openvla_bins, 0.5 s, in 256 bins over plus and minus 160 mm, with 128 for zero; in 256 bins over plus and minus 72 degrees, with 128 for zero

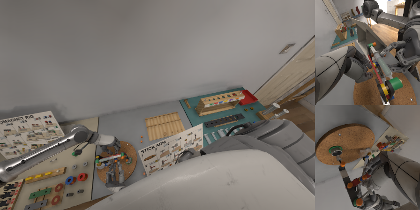R -241 348 613, -25 -76 60, -79 52 32, 26, tips 15 29 135, 25 71 135, 6 72 135, -11 43 72. L -272 293 651, 8 82 57, -97 20 -15, 11, tips 16 -37 134, 25 -64 136, 7 -64 135, -11 -65 131. Base. Head -24 52. Camera 856, 0 -61 -79

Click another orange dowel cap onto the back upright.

132 140 119 128 128 128 65 128 128 128 128 128 128 128 128 128 128 128 128 127 125 130 128 128 128 27 128 128 128 128 128 128 128 128 128 128 128 128 128 128 128 128 128
